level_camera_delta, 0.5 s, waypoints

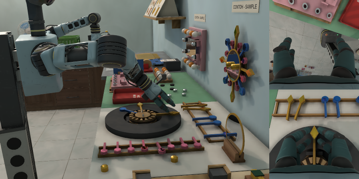R 134 419 1112, 68 73 5, 7 1 -100, 16, tips 19 -16 131, 19 16 131, -19 17 131, -19 -17 131. L -244 261 1649, 0 100 0, 34 0 -94, 112, tips 19 66 131, 19 -66 131, -19 -66 131, -19 66 131. Base. Camera 488, -1 29 96, 100 4 0

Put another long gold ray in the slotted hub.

R633496558500523513501t500500500i500501500m500500500r500500500 L500500500500500500500 B500500500
